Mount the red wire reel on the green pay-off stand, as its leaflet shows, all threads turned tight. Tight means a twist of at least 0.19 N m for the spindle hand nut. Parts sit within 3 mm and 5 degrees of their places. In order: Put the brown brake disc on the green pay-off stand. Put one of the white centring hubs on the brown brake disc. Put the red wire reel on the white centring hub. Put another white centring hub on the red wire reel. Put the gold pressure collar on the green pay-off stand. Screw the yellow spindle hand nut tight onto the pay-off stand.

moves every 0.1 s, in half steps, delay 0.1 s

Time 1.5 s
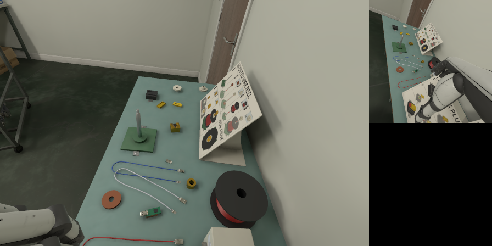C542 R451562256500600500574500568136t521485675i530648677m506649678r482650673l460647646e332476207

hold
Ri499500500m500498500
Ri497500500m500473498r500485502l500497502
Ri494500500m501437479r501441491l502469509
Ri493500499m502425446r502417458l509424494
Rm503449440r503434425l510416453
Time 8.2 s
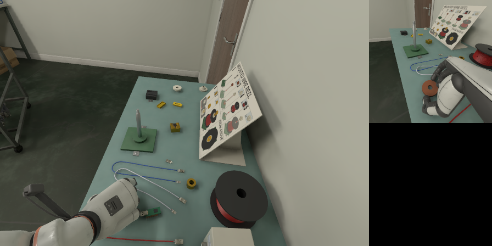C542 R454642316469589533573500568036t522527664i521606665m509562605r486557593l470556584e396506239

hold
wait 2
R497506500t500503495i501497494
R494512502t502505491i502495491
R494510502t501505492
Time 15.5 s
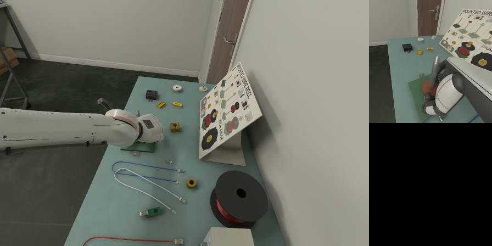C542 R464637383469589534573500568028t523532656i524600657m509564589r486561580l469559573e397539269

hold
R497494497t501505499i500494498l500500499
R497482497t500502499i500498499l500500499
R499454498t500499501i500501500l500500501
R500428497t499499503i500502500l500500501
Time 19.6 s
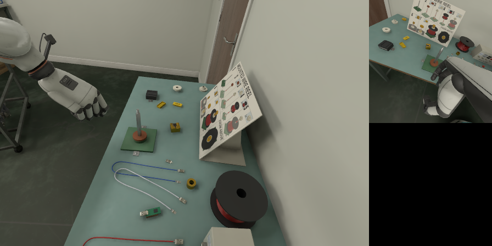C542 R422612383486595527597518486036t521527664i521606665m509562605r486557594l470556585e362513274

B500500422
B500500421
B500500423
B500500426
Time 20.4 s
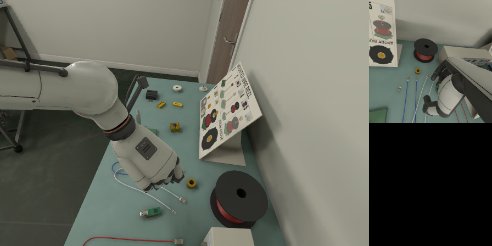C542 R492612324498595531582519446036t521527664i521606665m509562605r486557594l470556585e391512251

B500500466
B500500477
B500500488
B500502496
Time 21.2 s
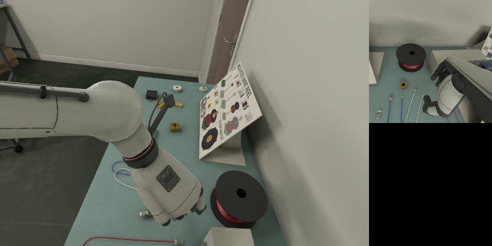C542 R503612311502595531577519439036t521527664i521606665m509562605r486557594l470556585e397513246

B502529500
B503534500
B503539500
B503544500
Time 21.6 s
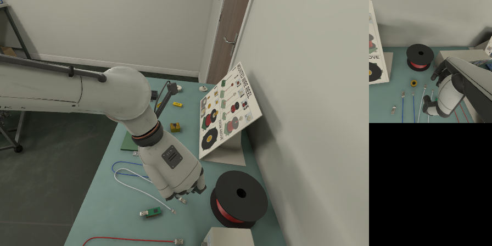C542 R505612325502595531577518439036t521527664i521606665m509562605r486557594l470556585e398513258

B504549500
B504554500
B505558500
B505560500
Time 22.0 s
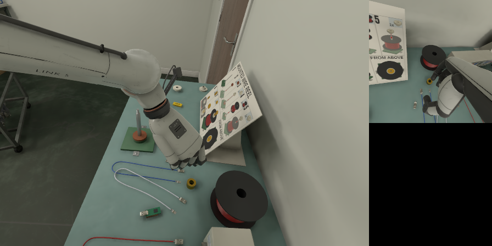C542 R507612347502595531577518439036t521527664i521606665m509562605r486557594l470556585e401513279

B505563500
B505566500
B505569500
B505571500
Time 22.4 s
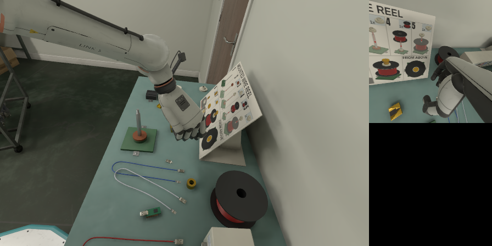C542 R510612375502595531577518439036t521527664i521606665m509562605r486557594l470556585e404513306

B506572500
B506573500
B506574500
B505574500
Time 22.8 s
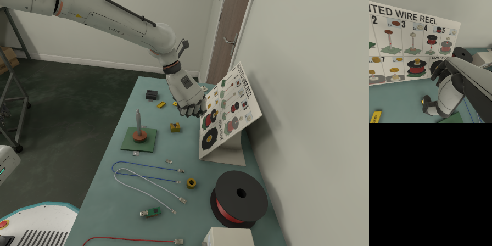C542 R513612407502595531577518439036t521527664i521606665m509562605r486557594l470556585e407513338

B505572500
B505571500
B506570500
B506568500
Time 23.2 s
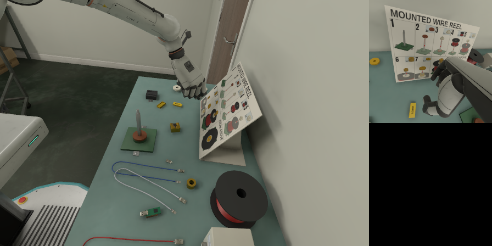C542 R517612438502595531577518439036t521527664i521606665m509562605r486557594l470556585e410512370

B505565500
B505563500
B505559500
B504556500
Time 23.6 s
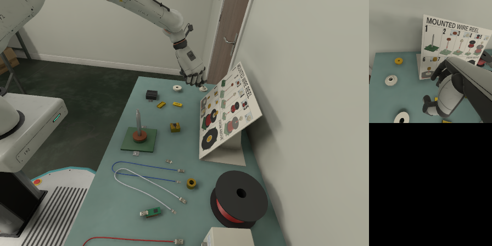C542 R520612467502595530577518438036t521527664i521606665m509562605r486557594l470556585e413512399

B504552500
B504548500
B503542500
B503538500
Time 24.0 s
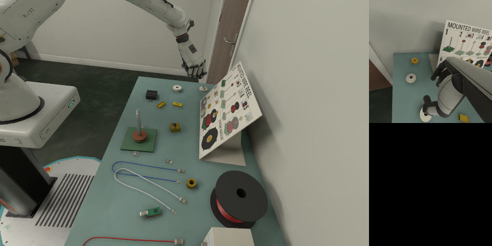C542 R522612489502595530577518438036t521527664i521606665m509562605r486557594l470556585e416512421

B502532500
B502527500
B502521500
B501515500
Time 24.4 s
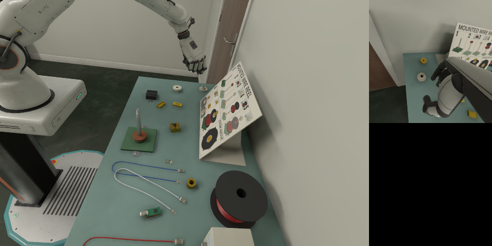C542 R523612502502595530577518438036t521527664i521606665m509562605r486557594l470556585e417512436

B501509500
hold
hold
hold
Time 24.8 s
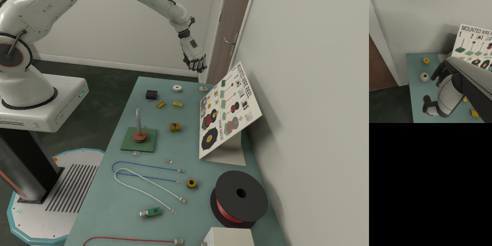C542 R524612505502595530577518438036t521527664i521606665m509562605r486557594l470556585e418512440

hold
hold
R505512488500502494500
R514526477502506490500
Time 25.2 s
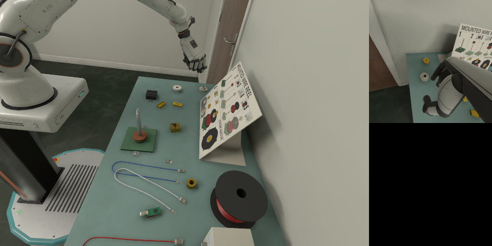C542 R524612505502595531577518438036t521527664i521606665m509562605r486557594l470556585e418513440

R529538469503512482500
R543540467503516476500
R549544470503516473500
R547544475503516473500
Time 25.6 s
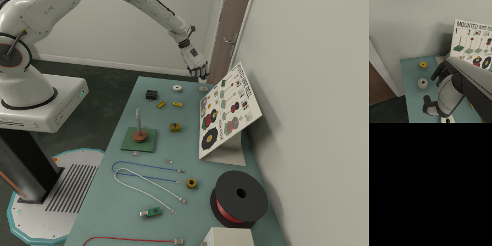C542 R533621499518593531573509432036t521527664i521606665m509562605r486557594l470556585e420514440

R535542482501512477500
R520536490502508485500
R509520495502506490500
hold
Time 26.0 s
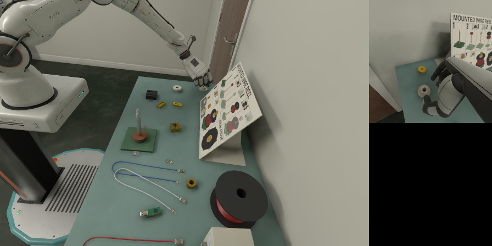C542 R540630496532589531568501427036t521527664i521606665m509562605r486557594l470556585e423521442

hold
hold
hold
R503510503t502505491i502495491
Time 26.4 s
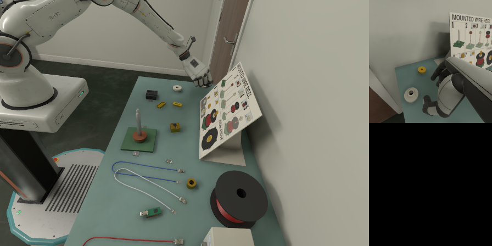C542 R541630496534589531567500426036t521527664i521606665m509562605r486557594l470556585e423522443

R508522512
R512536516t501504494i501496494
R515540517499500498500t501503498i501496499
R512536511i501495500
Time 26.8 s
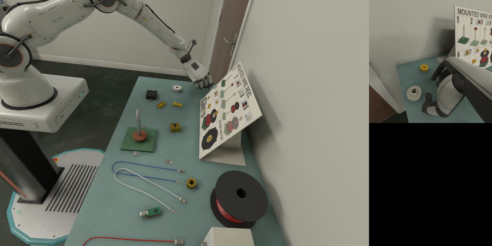C542 R543636499533589530567500426027t523532655i523600657m509562605r486557594l470556585e425527445

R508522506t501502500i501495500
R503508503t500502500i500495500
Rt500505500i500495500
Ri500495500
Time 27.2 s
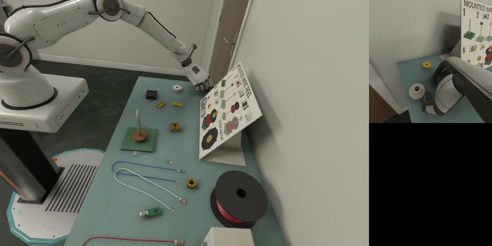C542 R545641500534589530567499426021t523535655i524594657m509562605r486557594l470556585e427534447

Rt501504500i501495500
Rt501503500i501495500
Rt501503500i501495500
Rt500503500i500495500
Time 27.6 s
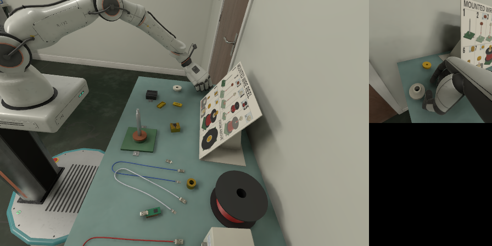C542 R545641500534589530567499426012t524541655i525588657m509562605r486557594l470556585e427534447

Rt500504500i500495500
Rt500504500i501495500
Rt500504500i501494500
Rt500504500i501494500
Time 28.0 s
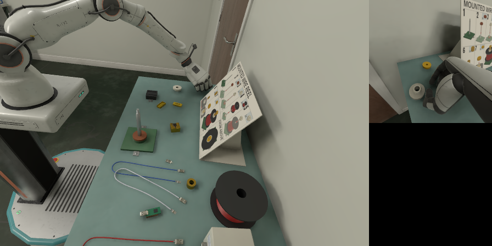C542 R545641500534589530567499426005t525545655i526581657m509562605r486557594l470556585e427534447

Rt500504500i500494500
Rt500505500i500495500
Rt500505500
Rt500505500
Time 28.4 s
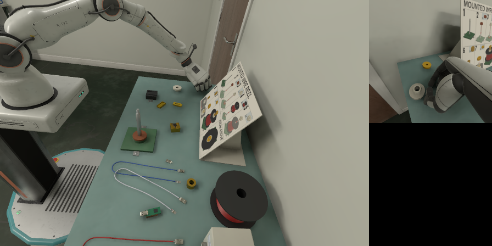C542 R545641500534589530567499426000t524551655i526575657m509562605r486557594l470556585e427534447

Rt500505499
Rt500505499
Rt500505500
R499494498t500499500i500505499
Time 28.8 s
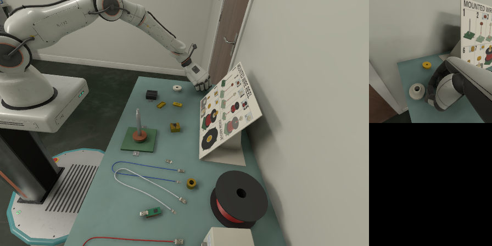C542 R545641500534589530567499426000t524556655i526574658m509562605r486557594l470556585e427534447

R499480498t500492500i499510499
R499464498500496500500t500487501i498514499
R500456503501484502500t500484500i498515500
R500458506501474502500t499484500i498516500
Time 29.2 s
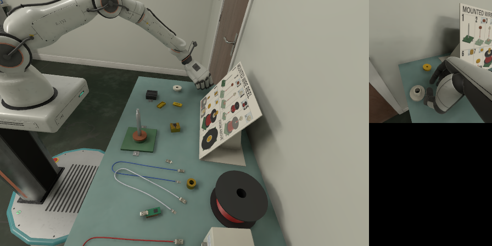C542 R545636501533589531569499428007t524546655i525587656m509562605r486557594l470556585e427531446

R501466513501474502500t498487502i498513502
R497476518500478500500
R496488511500488500500i499503502
hold
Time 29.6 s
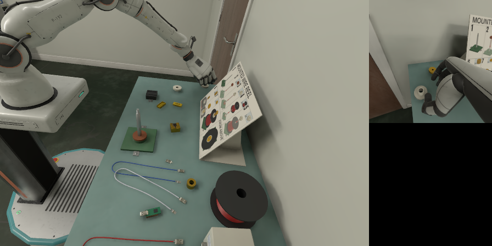C542 R545630504527589536581500441029t522531657i523602658m509562605r486557594l470556585e426525443

hold
hold
hold
R502506511t501505497i501495497
R507518523
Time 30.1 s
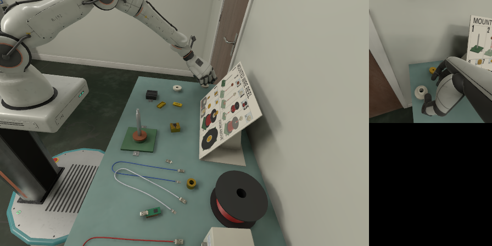C542 R545630504526589537581500441030t522531657i523603659m509562605r486557594l470556585e426525442

R510534529t501504498i501496498
R511544525502500499500i501495500
R510538518
R506524510t501505500i501495500
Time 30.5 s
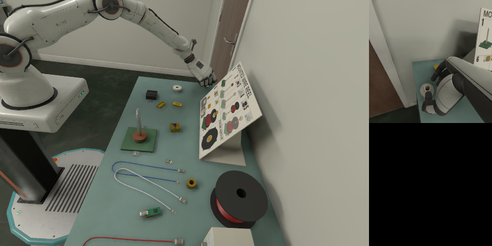C542 R547637510526589537581500441022t524536655i524597656m509562605r486557594l470556585e428534446

R502508506i500495500
Ri500495500
Rt500502500i500495500
Rt500502500i501495500
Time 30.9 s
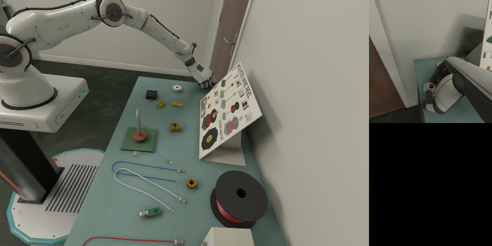C542 R548641512526589537581500442014t524540655i525590657m509562605r486557594l470556585e429539447

Rt500503500i501495500
Rt500504500i501495500
Rt500500499i500499499
Rt500502498i500497497m500500498r500500497l501500498
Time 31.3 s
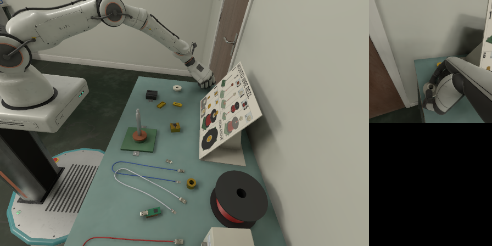C542 R548641512527589537581500442010t524542655i525586657m509562605r486557594l470556585e429538447

Rt500505498i500495497m500500495r500500496l501501496
Rt501506498i501495498r500500496
Rm500500495r500500496l501501496
Rt500504499i500496499m500500496r500500496l501501497
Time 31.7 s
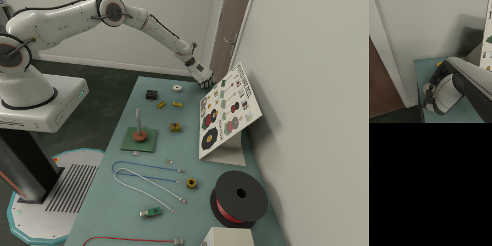C542 R548641512527589537581500442010t524542655i525586656m509562601r486557590l470556581e429538447

Rm500500496r500500496l500501497
Rm500500496r499501496l500500497
R497494497m500501497l500500498
R499480498
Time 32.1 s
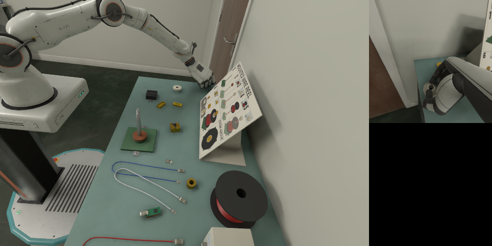C542 R548641512527589537581500442010t524542655i525585657m509562595r486557585l470558577e429538447

R497460497r500502499
R490436485497500503500i501496498
R481422469491500508500t501504499
R473422452486498515500
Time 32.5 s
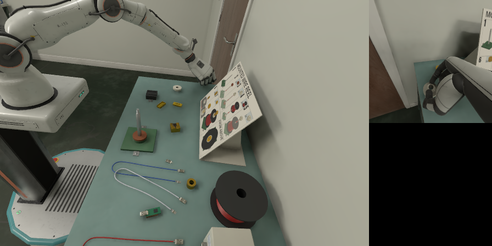C542 R547634511526589537581500441011t524542655i525585657m509563594r486559583l470558576e427533446

R467434441482498522500t501505498m500500499r499501499l500501499
R466446437481496527500t501506498i501495498m500501498r499501498l500501498
R466452437483494529500m500501497r500501497l500501498
R463456431485492532500t501507497i501494497m500501497r500501497l500501498
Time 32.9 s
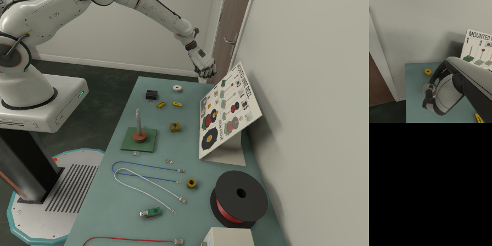C542 R541619499513596526582504442011t524542655i525585657m509563593r485560582l469558575e424520440

R459458427487490533500t501508497i501493497
R457458418491488535500
R454460415495486537500r500501499
R453462411501484537500
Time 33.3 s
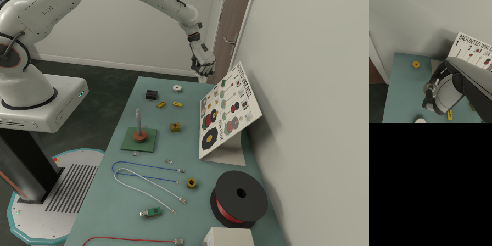C542 R531611483490598517583518447011t525542655i525586657m509564590r486560580l469560573e423512433

R451464408504482534500
R448466407509480532500
R446468409514478528500
R446470406517478522500
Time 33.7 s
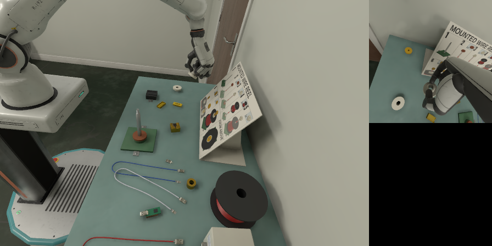C542 R520603464465592517582539459011t525542655i525586657m509564590r486561579l469560573e421504421

R446472406522478518500
R445474407525478513500
R444474406526478509500
R441476406525478502500
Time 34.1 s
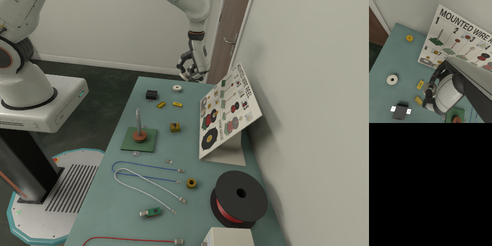C542 R508597445450584523582554480011t525542655i525586657m509564590r486561579l469560573e415494408

R442478410526478496500
R443480414525480492500
R446482417525482489500
R446484420524484484500
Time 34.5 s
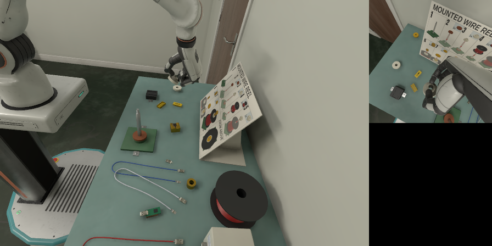C542 R495592426448580531585553504011t525542655i525586657m509564590r486561579l469560573e404486396

R447486424520486480500
R448488429517488477500
R449490430514488477500
R449492433513490475500
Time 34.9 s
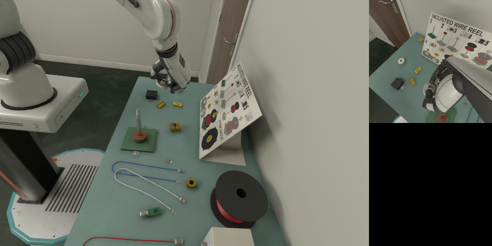C542 R484590410457582538590537521011t525542655i525586657m509564590r486561579l469560573e391480390

R450494437509492474500
R450498437506492473500
R450502437506494473500
R446510433503494476500
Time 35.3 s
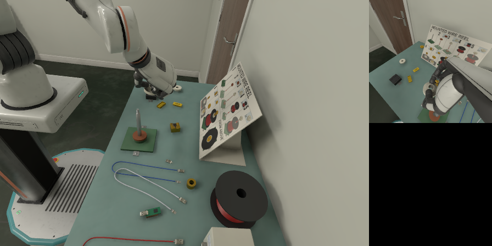C542 R475589396473587542594516529011t525542655i525586657m509564590r486561579l469560573e380477388

R447520434501496480500
R461530452501498489500
R478534474500498497500
R491524489
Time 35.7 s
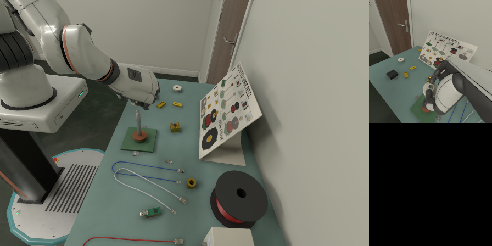C542 R465593383487589544595499531011t525542655i525586657m509564590r486561579l469560573e375477386

Rt501506498i501495498m500500499l501500499
Rt500505498i500496498l501500500
Rt500504498i500497498m500499502r500499501l501499501
Rm500499503r500499502l501499502
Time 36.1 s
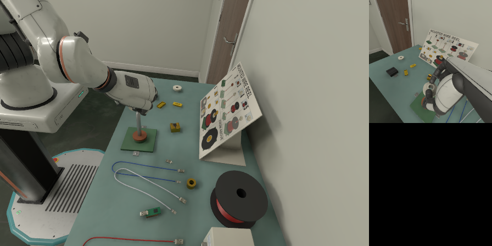C542 R464596382486589544595500531011t525542655i525586657m509564589r486561579l469560572e377477385

Rm500499503r500499503l501499502
Rm500500502l501499502
hold
hold
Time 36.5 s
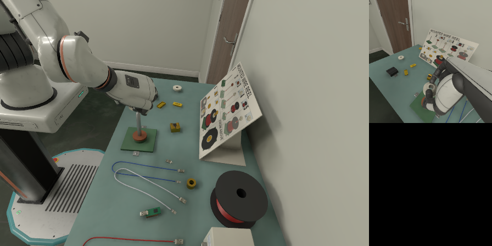C542 R464596382485589543595500532011t524542655i525586657m509563593r486560583l470558575e377477385

hold
R498500501
hold
R501500502
R500500500
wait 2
R508502491
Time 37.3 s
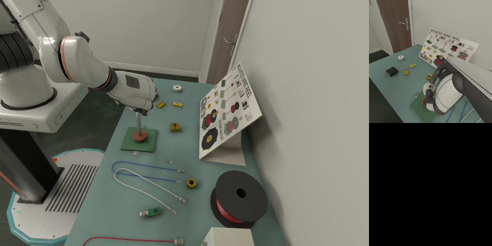C542 R464596382485589543595500532011t524542655i525586657m509563593r486560583l470558575e377477384

R515508481
R513518481
R508528488
R503534495i501496499
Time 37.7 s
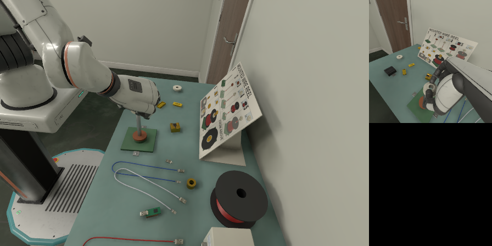C542 R467598379485589543595500532011t524542655i525586657m509563593r486560583l470558575e380478382

R500538497
R498546501i501495498l500501499
R494566505t501505499m500500498r499501498
R495584510t502505500i501494498m500500497l500501498
